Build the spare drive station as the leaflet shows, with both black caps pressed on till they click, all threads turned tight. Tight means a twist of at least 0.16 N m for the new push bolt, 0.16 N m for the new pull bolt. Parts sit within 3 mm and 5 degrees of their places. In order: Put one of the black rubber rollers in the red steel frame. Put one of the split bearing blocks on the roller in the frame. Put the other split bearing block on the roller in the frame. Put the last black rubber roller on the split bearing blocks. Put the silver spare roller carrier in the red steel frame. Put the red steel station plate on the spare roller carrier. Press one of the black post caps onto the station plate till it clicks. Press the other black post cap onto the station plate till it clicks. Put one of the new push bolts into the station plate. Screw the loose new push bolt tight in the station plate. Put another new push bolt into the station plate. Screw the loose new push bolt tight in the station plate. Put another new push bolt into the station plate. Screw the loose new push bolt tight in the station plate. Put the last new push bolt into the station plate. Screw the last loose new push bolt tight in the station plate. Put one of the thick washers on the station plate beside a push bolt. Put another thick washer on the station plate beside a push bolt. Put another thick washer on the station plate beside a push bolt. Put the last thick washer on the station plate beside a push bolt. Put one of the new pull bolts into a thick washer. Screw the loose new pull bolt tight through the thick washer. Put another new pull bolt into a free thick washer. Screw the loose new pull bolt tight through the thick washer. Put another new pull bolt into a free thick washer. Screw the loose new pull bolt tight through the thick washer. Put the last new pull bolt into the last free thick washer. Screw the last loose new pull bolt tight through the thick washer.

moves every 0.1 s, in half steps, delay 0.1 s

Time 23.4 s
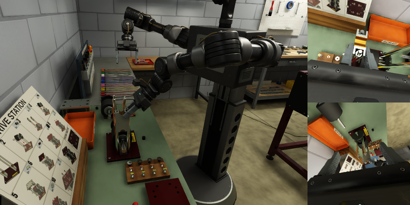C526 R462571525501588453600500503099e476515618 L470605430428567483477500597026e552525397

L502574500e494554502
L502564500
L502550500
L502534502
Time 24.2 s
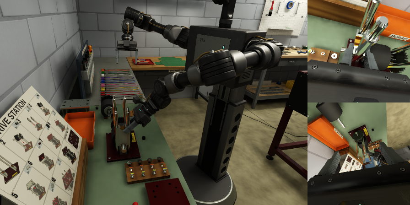C526 R462571525501588453600500503099e476515618 L470623430428567482477500597026e550539398

hold
hold
hold
L502498500
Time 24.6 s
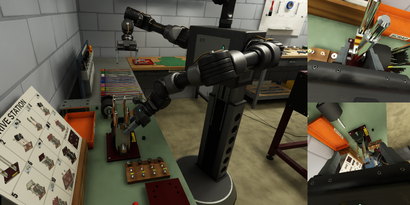C526 R462571525501588453600500503099e476516618 L470623430428567483477500597044e550539398

hold
hold
hold
R508510488500488506460 L520482505
R519526475500472514460 L542462507502500500500
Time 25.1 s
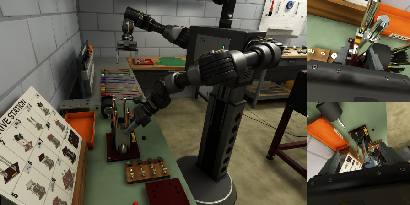C526 R462571525501588453600500503099e476515618 L470623430428567483477500597044e550539398

R532558457499452526460 L566440506512492500500
R540588445497436536465 L576434499526482501540e539454459
R544606437495426542500 L583434487542470499540e554454448
R542610439492422544500 L581440473550464498540e568456440
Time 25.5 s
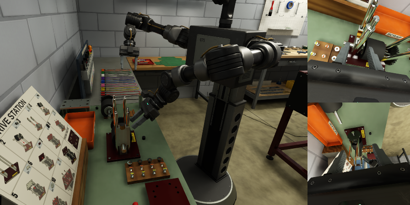C526 R466578520501588453597511523067e472517612 L479616432428568484474496596044e555533392

R542610449492420546500 L577444463554460496540e582462435
R541608459492418550500 L575446459556458496538e586466437
R541604479492418550500 L571450458556456494500e590464443
R538600501492420550500 L569452458554456492500
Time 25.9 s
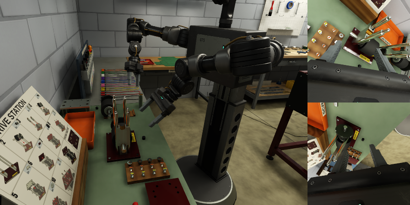C526 R474601508501586450560540569054e465526603 L495603426432573491450464579091e569525381

R529586533492426548500 L565456460552456492500
R522568559492428546500 L565456460552456490500
R515548579494430546500e547536590 L563456460550454490500
R511532588494432546500e561520600 L565456460550454488500
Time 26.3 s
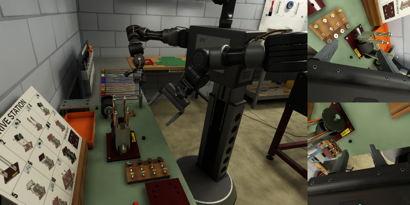C526 R480617511501585447511553584054e467538607 L506595419437577498432446549100e587520372

R507520594494432546500e572510607 L563458460549452486500
R505514598494432548500e584504609 L563460458549452486500
R502508604494432548500 L563460460547452484500
R500504606494432548500 L563458460545452484500
